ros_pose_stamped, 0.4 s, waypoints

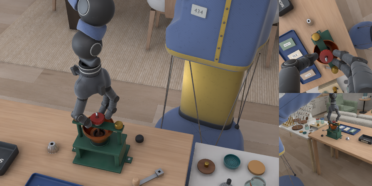R 742 -189 191, 0 0 -100, -93 37 0, 43, tips 0 -34 176, 15 32 178, -15 32 178. Camera 1332 227 925, -68 -31 -67, -41 91 0
pose: {position: {x: 0.7421, y: -0.1887, z: 0.1913}, orientation: {x: -0.561, y: 0.827, z: 0.000, w: 0.001}}
gripper: {position: 0.0434}
thumb: {thumb_x: 0.0000, thumb_y: -0.0339, thumb_z: 0.1761}
index: {index_x: 0.0152, index_y: 0.0320, index_z: 0.1781}
middle: {middle_x: -0.0152, middle_y: 0.0320, middle_z: 0.1781}

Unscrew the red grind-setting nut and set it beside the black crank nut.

pose: {position: {x: 0.7409, y: -0.1902, z: 0.1914}, orientation: {x: -0.205, y: 0.979, z: 0.002, w: 0.000}}
gripper: {position: 0.0436}
thumb: {thumb_x: 0.0000, thumb_y: -0.0333, thumb_z: 0.1761}
index: {index_x: 0.0152, index_y: 0.0314, index_z: 0.1780}
middle: {middle_x: -0.0152, middle_y: 0.0317, middle_z: 0.1780}
